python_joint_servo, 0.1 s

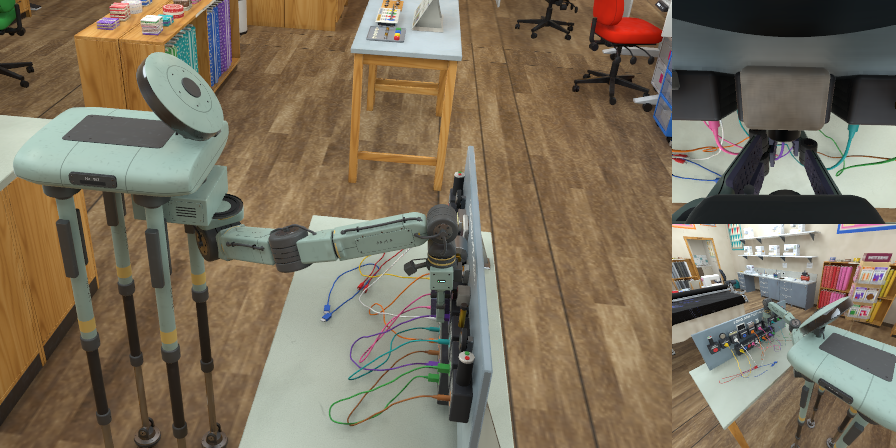R joints 49 112 -85 49 105 -103 2, 833 -244 215, 9 1 -100, 2 -100 -1, 16. Torso joints 582. Base. Camera 730 -1613 1259, -10 85 -52, 99 13 3
arm.servo_j([0.857, 1.961, -1.490, 0.849, 1.827, -1.792, 0.027])
arm.gripper.move(0.016)
torso.move(0.582)
base.move(0.000, 0.000, 0.000)

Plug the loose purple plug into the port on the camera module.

arm.gripper.move(0.029)
